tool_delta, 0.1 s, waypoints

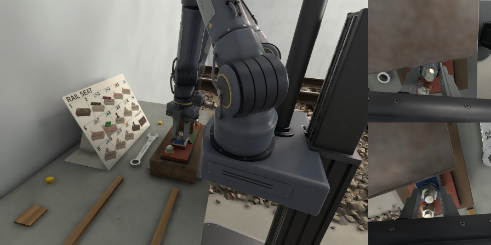R 52 379 877, 0 100 0, -89 0 46, 32. L 16 379 717, 0 100 0, 88 0 -47, 32. Base. Camera 514, 3 42 91, 100 -8 0

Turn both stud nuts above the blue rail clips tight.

R500500499500500447500 L500500500500500446500 B500500500
